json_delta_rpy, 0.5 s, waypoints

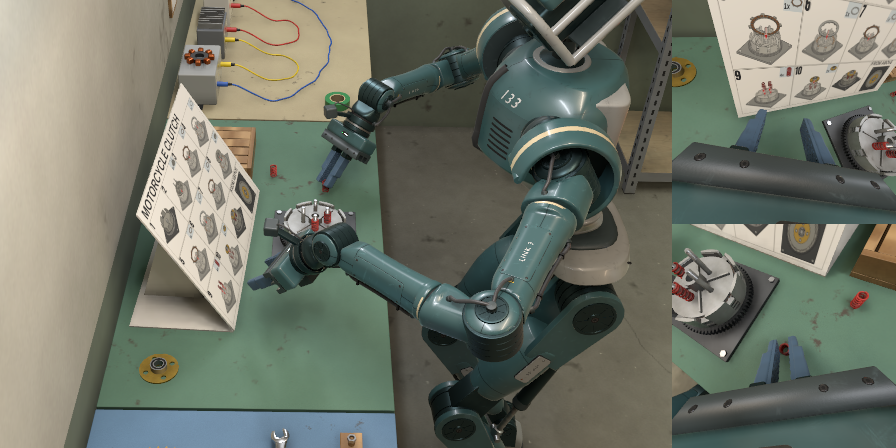R 437 -160 34, 49 42 -76, 64 -77 0, 14. L 551 213 99, 60 -41 -69, -49 -87 10, 48. Base. Camera 465 1459 1236, -3 -77 -63, -100 1 3

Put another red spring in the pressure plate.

{"right": {"position": {"x": 13.4, "y": 79.8, "z": 75.2}, "rotation": {"roll": 0.3, "pitch": -0.8, "yaw": 3.0}, "grip": 0.10}, "left": {"position": {"x": 94.8, "y": 106.0, "z": -27.7}, "rotation": {"roll": 0.3, "pitch": -2.2, "yaw": 10.8}}, "base": {"forward": -0.1, "left": 0.0, "turn_left": 0.0}}
